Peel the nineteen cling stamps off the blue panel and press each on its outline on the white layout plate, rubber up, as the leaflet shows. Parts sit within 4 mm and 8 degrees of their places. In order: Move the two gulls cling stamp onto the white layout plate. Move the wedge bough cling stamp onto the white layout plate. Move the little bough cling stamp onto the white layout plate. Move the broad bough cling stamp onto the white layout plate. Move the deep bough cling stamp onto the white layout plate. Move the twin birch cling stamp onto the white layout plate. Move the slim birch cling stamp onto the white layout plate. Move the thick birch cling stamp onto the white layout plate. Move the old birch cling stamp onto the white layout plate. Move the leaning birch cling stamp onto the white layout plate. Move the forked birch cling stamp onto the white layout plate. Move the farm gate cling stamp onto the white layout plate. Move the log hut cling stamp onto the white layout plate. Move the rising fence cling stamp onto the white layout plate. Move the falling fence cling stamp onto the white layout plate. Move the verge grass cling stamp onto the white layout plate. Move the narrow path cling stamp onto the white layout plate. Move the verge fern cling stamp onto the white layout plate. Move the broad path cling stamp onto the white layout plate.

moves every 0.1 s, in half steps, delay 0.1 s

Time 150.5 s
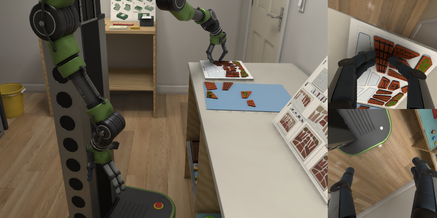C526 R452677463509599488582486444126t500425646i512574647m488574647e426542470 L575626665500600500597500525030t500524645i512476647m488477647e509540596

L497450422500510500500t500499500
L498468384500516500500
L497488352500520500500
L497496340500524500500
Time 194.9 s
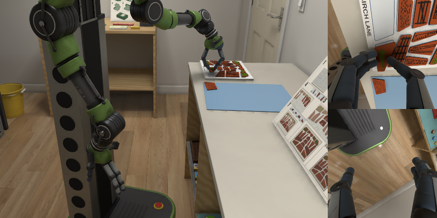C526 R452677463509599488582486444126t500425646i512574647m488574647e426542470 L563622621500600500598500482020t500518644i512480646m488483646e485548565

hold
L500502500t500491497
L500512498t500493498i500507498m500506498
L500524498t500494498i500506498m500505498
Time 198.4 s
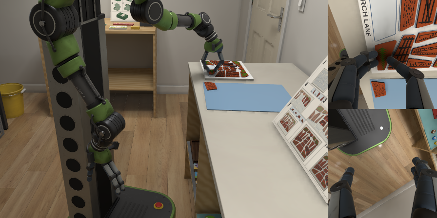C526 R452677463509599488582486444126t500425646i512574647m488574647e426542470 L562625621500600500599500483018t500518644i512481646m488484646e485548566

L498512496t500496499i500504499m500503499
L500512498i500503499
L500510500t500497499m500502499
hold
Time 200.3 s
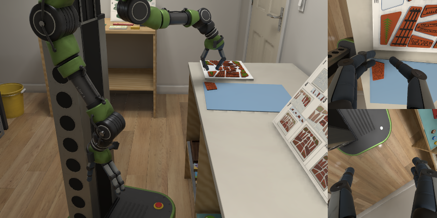C526 R452677463509599488582486444126t500425646i512574647m488574647e426542470 L560617602500600500600500496030t500524645i512477647m488477647e473546558

L482524390498488498500
L489536428
L495538462
L498528486
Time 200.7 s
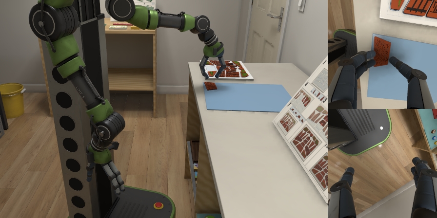C526 R452677463509599488582486444126t500425646i512574647m488574647e426542470 L557621584500600500600500502030t500524645i512477647m488477647e460543558

hold
L500504498
hold
hold
L500514500t500508500i500492500m500491500
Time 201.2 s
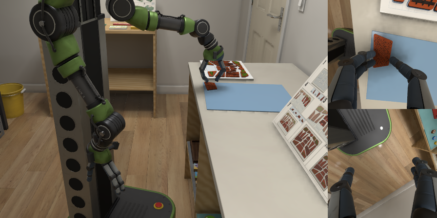C526 R452677463509599488582486444126t500425646i512574647m488574647e426542470 L557624583500600500600500502030t500524645i512477647m488477647e460543559

L500526502t500509500i500491500m500490500
L500532502
L500526502
hold
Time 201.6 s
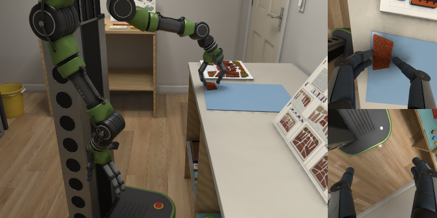C526 R452677463509599488582486444126t500425646i512574647m488574647e426542470 L557628583500600500600500502047t500533645i512469647m488468647e461544560

hold
hold
hold
Lt500495500i500505500m500505500
hold
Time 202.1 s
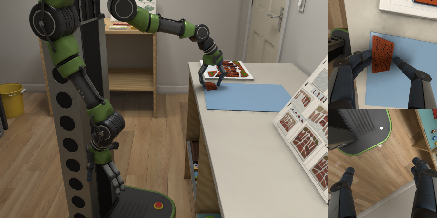C526 R452677463509599488582486444126t500425646i512574647m488574647e426542470 L557629583500600500600500502049t500533645i512468647m488468647e462544560

Lt500495500i500505500m500505500
Lt500495500i500501500m500505500
Lt500495500m500501500
Lt500498500
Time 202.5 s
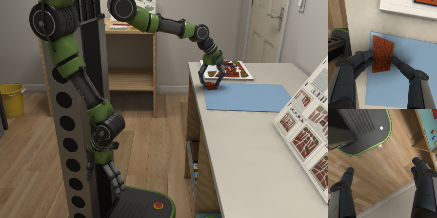C526 R452677463509599488582486444126t500425646i512574647m488574647e426542470 L557629583500600500600500502038t500527645i512471647m488472647e462544560

Lt500496499i500505499m500504499
Lt500496499m500506499
Lt500495499i500506499m500506499
Lt500495499i500506499m500506499
Lt500495499i500506499m500507499
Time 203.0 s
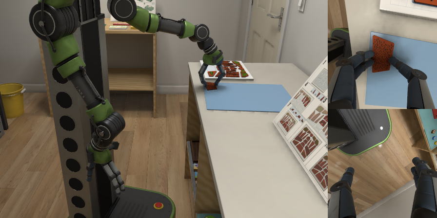C526 R452677463509599488582486444126t500425646i512574647m488574647e426542470 L557629583500600500600500502032t500523645i512474646m488474647e461544560

L500500500t500495499i500506499m500507499
L500498500t500494498i500506499
L500496500t500493497i500507498m500507498
L500488500t500492497i500507498m500508498
L500474500t500491497i500508498
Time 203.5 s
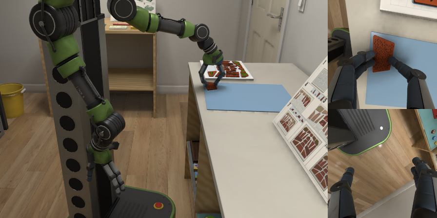C526 R452677463509599488582486444126t500425646i512574647m488574647e426542470 L557629583500600500600500502030t500522645i512476646m488476647e461544560

L502456510502498500500t500490497m500509498
L505438530t500489496i500509497m500510497
L509440564500496500500
L514460608500494500500
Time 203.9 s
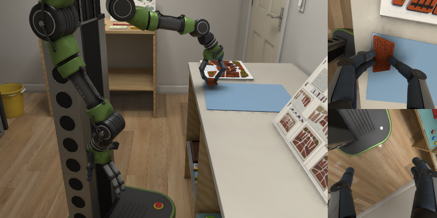C526 R452677463509599488582486444126t500425646i512574647m488574647e426542470 L557622585500600500600500503030t500523644i512476646m488476647e460544559

L520482642500494500500
L523494662
L523498666500500502500
L523498668502504502500
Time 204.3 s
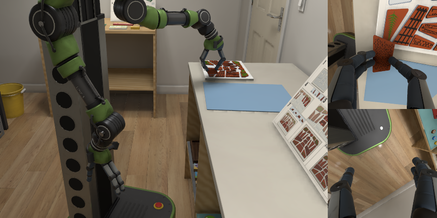C526 R452677463509599488582486444126t500425646i512574647m488574647e426542470 L560617606501600500600499506030t500523644i512476646m488476647e472546557

L519502656502508500500
L518506640502510500500
L512514608500510500500
L509522572500508500500
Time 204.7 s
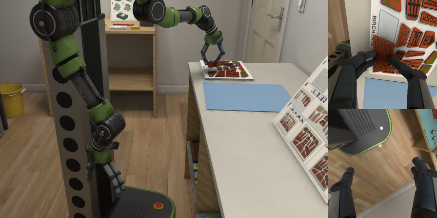C526 R452677463509599488582486444126t500425646i512574647m488574647e426542470 L564618636500600500600500502030t500523644i512476646m488476647e492547573

L503522538
L502514514502502500500
hold
hold
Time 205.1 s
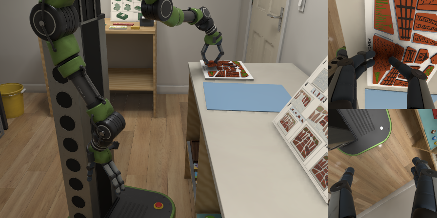C526 R452677463509599488582486444126t500425646i512574647m488574647e426542470 L565622643500600499600500499030t500523644i512476646m488476647e495547577

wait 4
L500500498
hold
hold
L498510498t500491498i500507498m500508498
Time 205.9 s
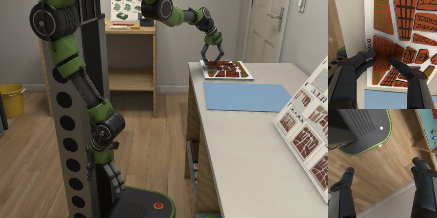C526 R452677463509599488582486444126t500425646i512574647m488574647e426542470 L565622643500600500600500499030t500523644i512476646m488476647e495547577

L496522498t500493498i500506498m500507498
L496528498t500494499i500505499m500506499
L498526500t500495499m500505499
L500518500i500504499
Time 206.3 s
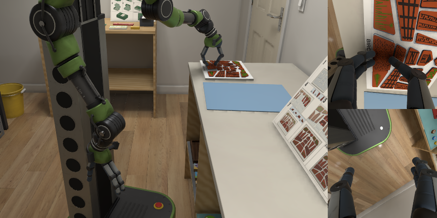C526 R452677463509599488582486444126t500425646i512574647m488574647e426542470 L565625643500600500600500499030t500523645i512476646m488476647e495547578

L500514500m500504499
Lt500496499
Li500503499
hold
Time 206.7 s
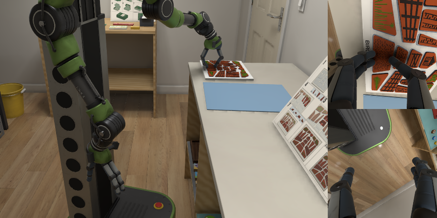C526 R452677463509599488582486444126t500425646i512574647m488574647e426542470 L565627643500600500600500499030t500523645i512476646m488476646e496546579

hold
L498504498t500497499i500502499m500503499
Lt500501500i500499500m500499500
L498500498t500505500i500496500m500496500
L498498498t500506501i500495501m500495501
L498492498t500507501m500495501
L500482498t500506501
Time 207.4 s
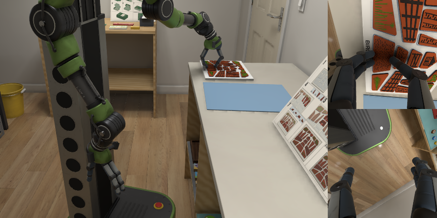C526 R452677463509599488582486444126t500425646i512574647m488574647e426542470 L565627643500600500600500499035t500526645i512474646m488474646e495547578

L500464498t500502500m500499500
L500450498
L498458500t500499500
hold
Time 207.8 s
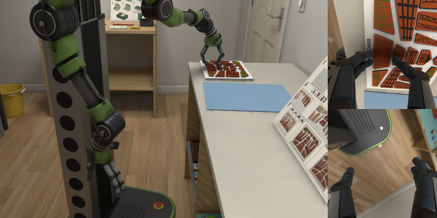C526 R452677463509599488582486444126t500425646i512574647m488574647e426542470 L565622643500600500600500499042t500530646i512472647m488472647e495547577

hold
hold
hold
L506486494506504498500t500508500i500492500m500492500
L516474488516508496500t500517500i500483500m500483500
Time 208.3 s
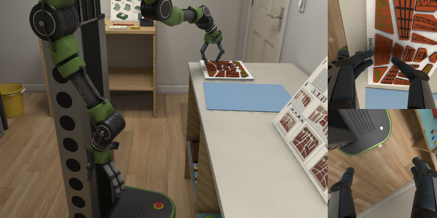C526 R452677463509599488582486444126t500425646i512574647m488574647e426542470 L565620643500600500600500499041t500530646i512472647m488472647e494547577

L536460475536518491500t500523500i500476500m500477500
L555450465556524489500t500526500i500474500m500474500
L565446455570530487500t500525500i500474500m500474500
L569444455574530489500t500520500i500481500m500481500
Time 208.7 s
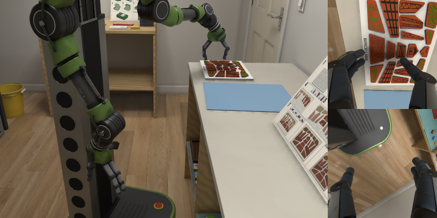C526 R452677463509599488582486444126t500425646i512574647m488574647e426542470 L572613639506597523599497488097t500558646i512444648m488444648e488548568

L559454461562526491500t500513499i500487499m500486499
L544466473546518493500
L524482484526510496500
Li500499500
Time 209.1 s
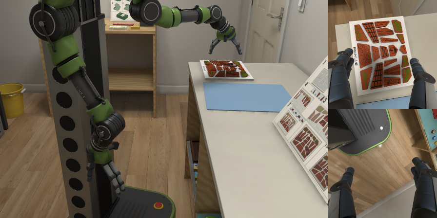C526 R452677463509599488582486444126t500425646i512574647m488574647e426542470 L581606634515585551597499474126t500574646i512427647m488426647e483548565

hold
hold
hold
hold
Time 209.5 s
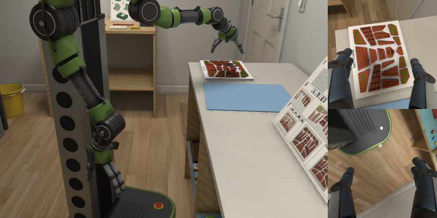C526 R452677463509599488582486444126t500425646i512574647m488574647e426542470 L582605634516582556596500472126t500575645i512426647m488425647e482548565

hold
L498500500
hold
L498500500
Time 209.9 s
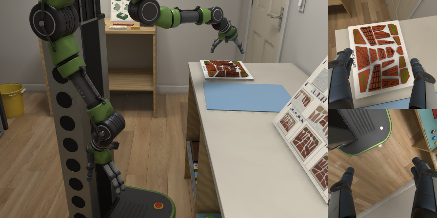C526 R452677463509599488582486444126t500425646i512574647m488574647e426542470 L582605634516582555596500472126t500575645i512426647m488425647e482548565

L498500500
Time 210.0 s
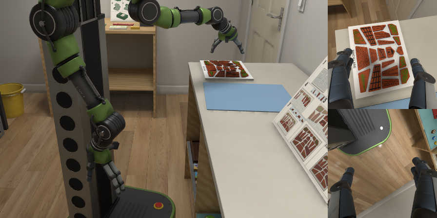C526 R452677463509599488582486444126t500425646i512574647m488574647e426542470 L582605634516582555596500472126t500575645i512426647m488425647e482548565

hold
hold
hold
hold
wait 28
done
